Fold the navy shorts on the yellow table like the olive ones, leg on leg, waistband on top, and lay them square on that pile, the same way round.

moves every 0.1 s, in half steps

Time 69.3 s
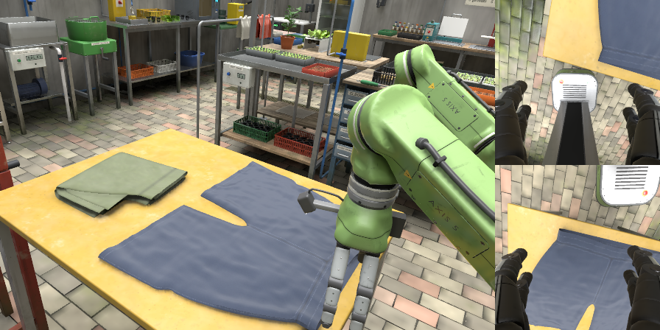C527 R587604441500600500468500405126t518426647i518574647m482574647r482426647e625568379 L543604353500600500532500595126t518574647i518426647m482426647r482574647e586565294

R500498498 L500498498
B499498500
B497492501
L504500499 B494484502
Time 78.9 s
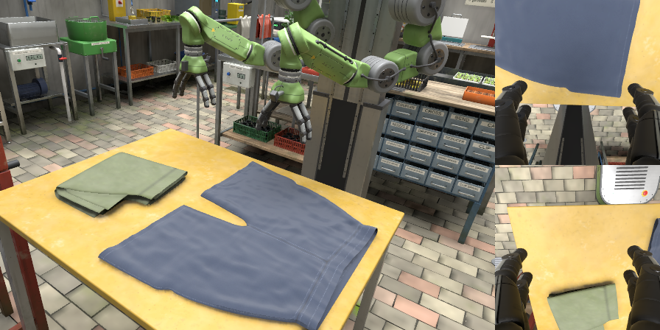C527 R456605568501600500583500445126t518426647i518574647m482574647r482426647e529567590 L530605504501600500417501555126t518574647i518426647m482426647r482574647e602565531

B511490500
hold
hold
hold
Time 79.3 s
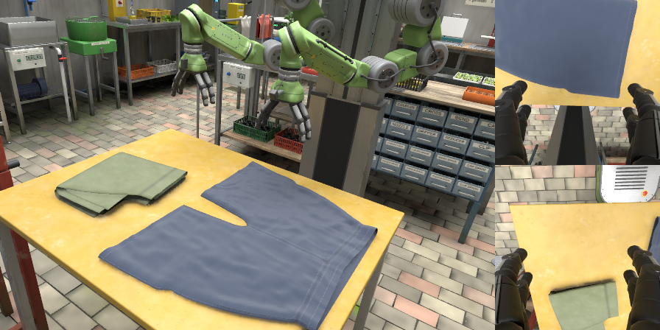C527 R457604568500600500583500445126t518426647i518574647m482574647r482426647e526567589 L531604503500600500417500555126t518574647i518426647m482426647r482574647e599565530

hold
hold
hold
hold
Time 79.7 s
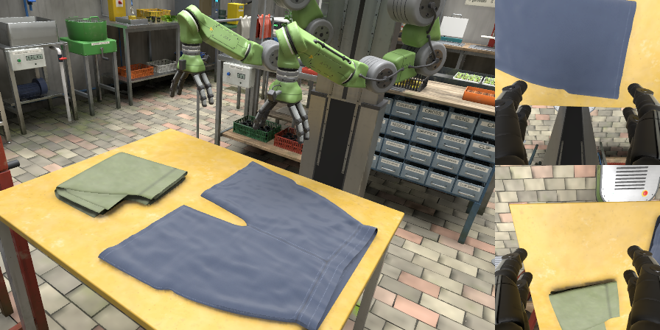C527 R455605568500600500583500445126t518426647i518574647m482574647r482426647e526567589 L529604503500600500417500555126t518574647i518426647m482426647r482574647e598565530

hold
hold
R506498499 L506498499t500499500i500501500m500501500r500499500
R505508483500492500500t500506500i500494500m500494500r500506500 L512500490500492500500t500494500i500506500m500506500r500494500
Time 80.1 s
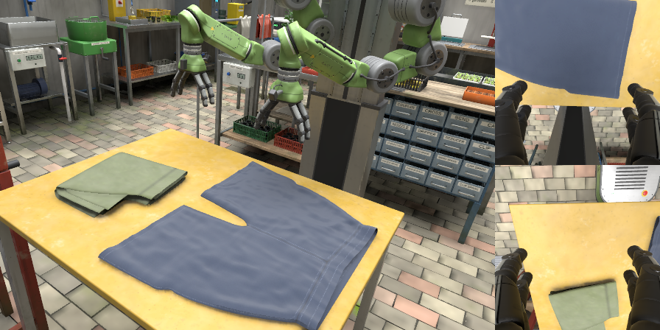C527 R456605567500600500584500445126t518426647i518574647m482574647r482426647e526568589 L530604503500600500416500555126t518573647i518427647m482427647r482573647e598565530

R509516465500484500500t500512500i500489500m500489500r500511500 L520502479500484500500t500488500i500512500m500512500r500488500
R515518456500480500500i500489500m500489500r500511500 L525504474500480500500t500488500i500512500m500512500r500488500
R517520452500480500500t500509499i500489499m500489499r500511499 L530504473500480500500t500491500i500511500m500511500r500489500
R520520451500478500500t500506500i500489500m500489500r500511500 L534504470500478500500t500494500i500511500m500511500r500489500
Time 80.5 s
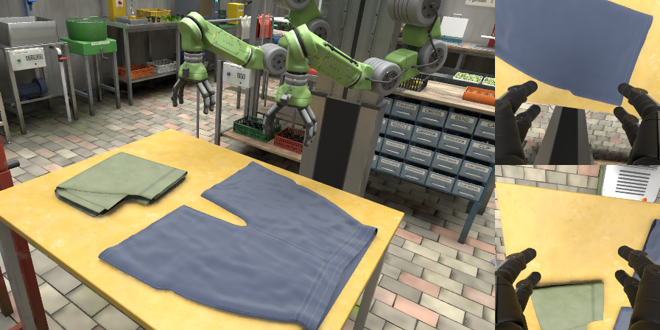C527 R459609557500600501591500458104t518440647i518559647m482559647r482441647e526570588 L536605497500600500409500541103t518560647i518441647m482441647r482559647e601566529

R522520451498474502500t500506500i500489500m500489500r500511500e505506495 L537506468500476500500t500495500i500511500m500511500r500489500
R522522449498474502500t500506500i500488500m500488500r500512500 L537508468500474500500t500495500i500511500m500511500r500489500
R524524450498474500500t500506500i500489500m500489500r500511500 L537508466498472500500t500494500i500511500m500511500r500489500
R528524452500472500500t500507500i500489500m500489500r500511500 L539510465498472500500t500493500i500511500m500511500r500489500
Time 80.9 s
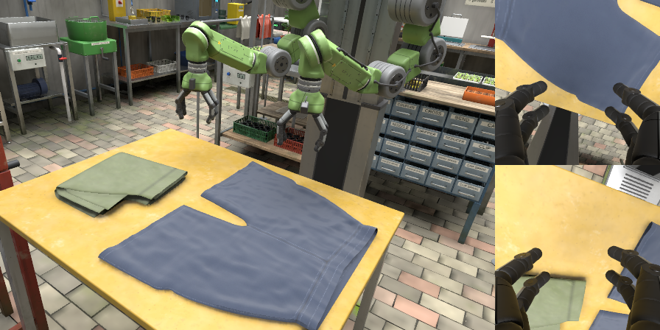C527 R464615546500600500598500478083t518447647i518546647m482546647r482454647e526572586 L544607490500600500402500522083t518553647i518454647m482454647r482546647e605568529

R531522455500470500500t500508500i500488500m500488500r500512500 L540512463500470500500t500492500i500511500m500511500r500489500
R534522460498468500500t500509500i500488500m500488500r500512500 L542514463500468500500t500491500i500512500m500512500r500488500
R537522464498468500500t500509500i500495500m500495500r500505500 L542514463498468500500t500491500i500505500m500505500r500495500
R540520473498468502500t500509500i500495500m500495500r500505500 L544516462498468498500t500491500i500505500m500505500r500495500
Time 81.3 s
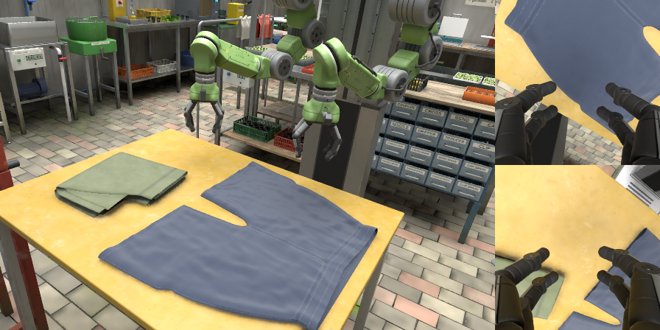C527 R472620537500600500600500502062t518457647i518535647m482535647r482465647e528575586 L553610481499600500400499498062t518543647i518464647m482464647r482536647e608571529

R543518480498468502500t500510500i500497500m500497500r500503500 L544516462500468500500t500491500i500504500m500504500r500496500e510504500
R546518484500468500500t500502500i500494499m500494499r500506499 L544516462500468500500t500498499i500505499m500505499r500495499
R545516486500468500500t500512498i500478495m500478495r500522495 L546518462498468500500t500488498i500521495m500521495r500479495
R547516489500466500500t500504500i500499500m500499500r500501500 L544520462498468500500t500496500i500501500m500501500r500499500
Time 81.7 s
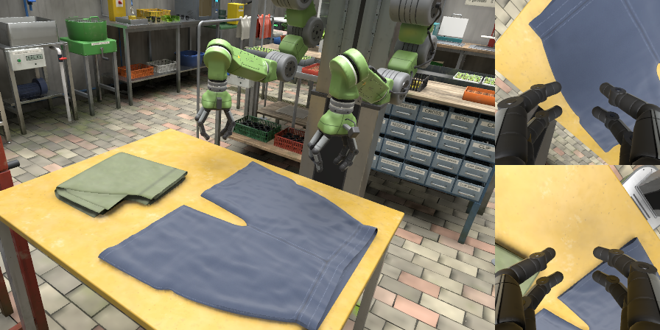C527 R481624534499600500596501527040t518467646i518524645m482524645r482476645e532577588 L562614472499600500404499473041t518533646i518476645m482476645r482524645e611573529

R549514489498468500500t500510498i500491498m500491498r500509498 L544520464500468500500t500491499i500509498m500509498r500491498
R549514491500468498500t500499501i500510502m500510502r500490502 L543522466500468500500t500501501i500490502m500490502r500510502
R547512491500468498500i500507501m500507501r500493501 L541524465498468500500
R546512493498470500500 L541526467498468498500
